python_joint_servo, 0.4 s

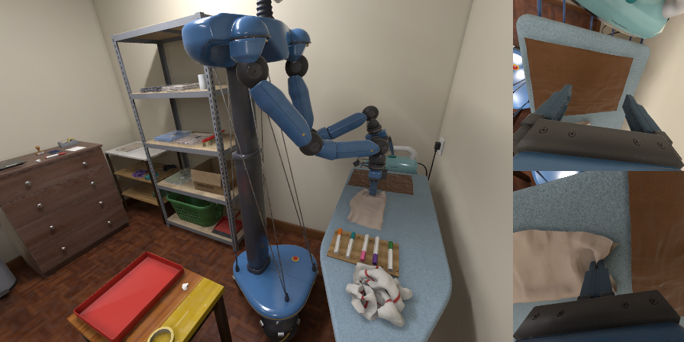R joints -39 31 56 -1 -87 39, 493 114 896, 0 -2 -100, 0 100 -2, 2. L joints 17 4 113 6 -99 -105, 500 324 1014, 33 0 -94, 94 0 33, 94. Torso joints 805. Base. Camera 527 -964 1476, -48 78 -41, 86 50 -8
right.servo_j([-0.681, 0.533, 0.977, -0.016, -1.521, 0.684])
right.gripper.move(0.002)
left.servo_j([0.303, 0.074, 1.980, 0.102, -1.729, -1.839])
left.gripper.move(0.094)
torso.move(0.805)
base.move(0.000, 0.000, 0.000)

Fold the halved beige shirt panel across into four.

right.servo_j([-0.640, 0.463, 1.197, 0.022, -1.644, 0.640])
right.gripper.move(0.005)
